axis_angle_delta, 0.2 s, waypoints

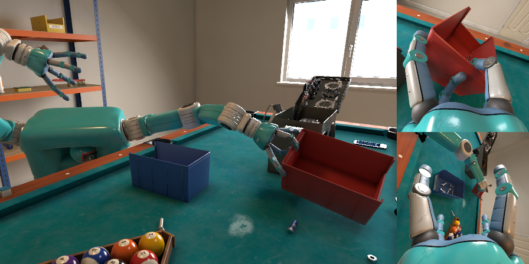R 448 116 375, -19 87 -45, 88 36 31, 126, tips 0 -73 123, 72 0 123, 0 72 123, -72 0 123. L 677 750 171, 51 76 -40, 65 -4 76, 0, tips 0 10 112, 77 0 121, 0 -2 101, -86 0 116. Camera 1338 349 433, -95 17 -27, 17 99 0

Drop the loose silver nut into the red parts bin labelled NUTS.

right position: 0.0 0.0 0.0
left position: 0.9 -0.5 -0.1; rotation: 0.69 0.04 -0.73 4.8; thumb: 0.0 -0.7 -0.6; index: -0.2 0.0 0.1; middle: 0.0 0.0 0.4; ring: 0.7 0.0 0.4
